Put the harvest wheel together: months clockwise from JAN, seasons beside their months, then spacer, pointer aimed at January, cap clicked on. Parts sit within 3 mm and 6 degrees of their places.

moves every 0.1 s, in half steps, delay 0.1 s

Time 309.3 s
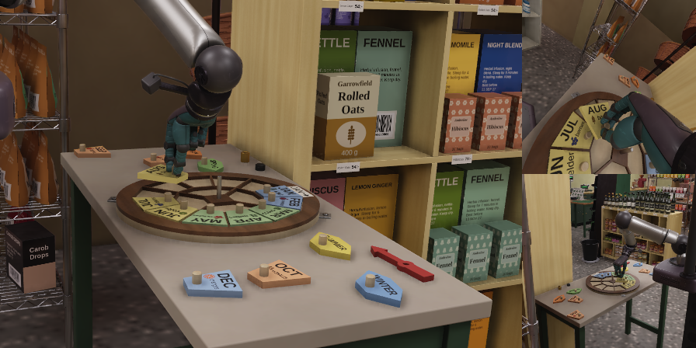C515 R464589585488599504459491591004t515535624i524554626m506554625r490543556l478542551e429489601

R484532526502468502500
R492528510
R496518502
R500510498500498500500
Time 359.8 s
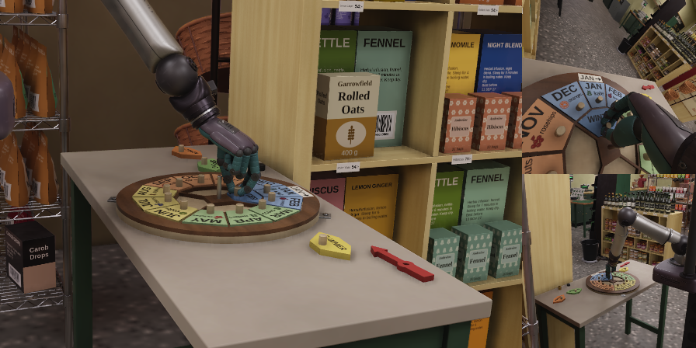C515 R493600593503600501596498471004t515537624i524554625m506558625r489543556l478542551e410480606

Rt499509497i499497499m500494497
Rt500503499i500499500m500498499
Rt500499500i500501500m500501500
R498496498t500497500i500503500m500503500
R498488498t500495500i500505500m500505500
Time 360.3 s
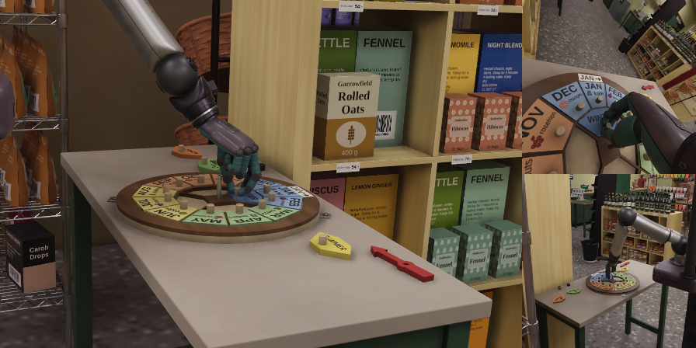C515 R493600593503600501596498471005t516537624i524554625m506559625r489543556l478542551e410480606

R498476500t500486500i502516500m500514500r500498504l501498502
R494452516500502500500t500489500i500514500m500511500r500499504l501497503
R488434538500506500500i499510500m500505500r500498507l501498505e488434464
R475434580500512500500e478438468
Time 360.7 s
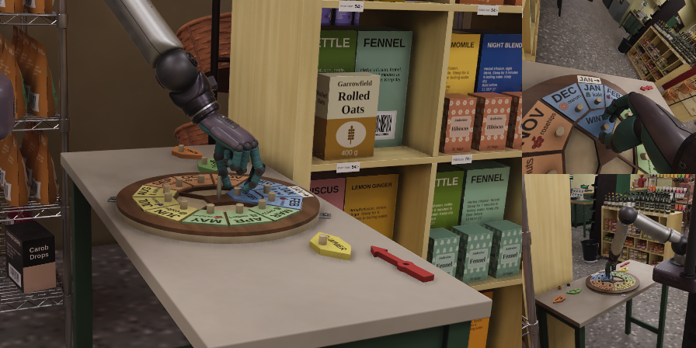C515 R493597594503600501596498471029t515526625i525567625m506571625r490541559l478540553e409477605

R465446616500518502500i499500500r500500504e474460482
R456466647500522502500r500500502l500500502e470492504
R450484663500524502500r500500502e474520520
R446494669500526502500r500500502l500500502
